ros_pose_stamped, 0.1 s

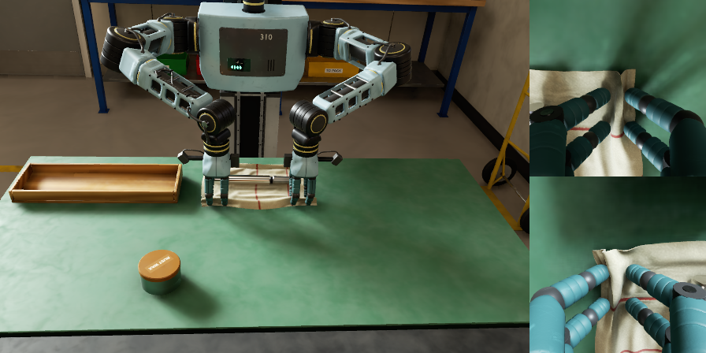R 511 -92 15, 0 0 -100, -100 1 0, 14, tips 19 -15 131, 19 15 131, -19 15 131, -19 -16 131. L 509 117 15, 0 0 -100, 100 0 0, 12, tips 19 14 131, 19 -15 131, -19 -15 131, -19 14 131. Base. Camera 1448 -42 706, -83 6 -56, 4 100 4
right_pose: {position: {x: 0.5106, y: -0.0917, z: 0.0153}, orientation: {x: 0.705, y: -0.710, z: 0.002, w: 0.000}}
right_gripper: {position: 0.0142}
right_thumb: {thumb_x: 0.0186, thumb_y: -0.0152, thumb_z: 0.1311}
right_index: {index_x: 0.0186, index_y: 0.0152, index_z: 0.1311}
right_middle: {middle_x: -0.0186, middle_y: 0.0152, middle_z: 0.1309}
right_ring: {ring_x: -0.0186, ring_y: -0.0159, ring_z: 0.1308}
left_pose: {position: {x: 0.5085, y: 0.1171, z: 0.0153}, orientation: {x: 0.708, y: 0.706, z: 0.000, w: 0.002}}
left_gripper: {position: 0.0123}
left_thumb: {thumb_x: 0.0189, thumb_y: 0.0140, thumb_z: 0.1309}
left_index: {index_x: 0.0186, index_y: -0.0146, index_z: 0.1311}
left_middle: {middle_x: -0.0186, middle_y: -0.0148, middle_z: 0.1312}
left_ring: {ring_x: -0.0186, ring_y: 0.0142, ring_z: 0.1311}
base: {forward: 0.0000, left: 0.0000, turn_left: 0.000}

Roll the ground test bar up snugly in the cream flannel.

right_pose: {position: {x: 0.5072, y: -0.0918, z: 0.0126}, orientation: {x: 0.705, y: -0.710, z: 0.001, w: 0.001}}
right_gripper: {position: 0.0053}
right_thumb: {thumb_x: 0.0186, thumb_y: -0.0102, thumb_z: 0.1311}
right_index: {index_x: 0.0186, index_y: 0.0102, index_z: 0.1311}
right_middle: {middle_x: -0.0186, middle_y: 0.0102, middle_z: 0.1309}
right_ring: {ring_x: -0.0186, ring_y: -0.0119, ring_z: 0.1308}
left_pose: {position: {x: 0.5051, y: 0.1169, z: 0.0137}, orientation: {x: 0.708, y: 0.706, z: 0.000, w: 0.001}}
left_gripper: {position: 0.0034}
left_thumb: {thumb_x: 0.0189, thumb_y: 0.0090, thumb_z: 0.1309}
left_index: {index_x: 0.0186, index_y: -0.0095, index_z: 0.1311}
left_middle: {middle_x: -0.0186, middle_y: -0.0099, middle_z: 0.1312}
left_ring: {ring_x: -0.0186, ring_y: 0.0092, ring_z: 0.1311}
base: {forward: 0.0000, left: 0.0001, turn_left: 0.000}
